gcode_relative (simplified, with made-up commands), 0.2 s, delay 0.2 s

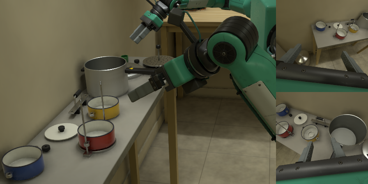R 577 -294 257, 69 32 -65, 42 -91 0, 49. L 419 509 385, 72 -42 -55, -53 -85 -3, 110. Base. Camera 328 1273 704, 15 -91 -39, -99 -13 -7

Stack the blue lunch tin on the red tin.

T2 G91 G1 X17.3 Y-2.3 Z-9.4 A-2.6 B0.0 C-1.0 S110.0
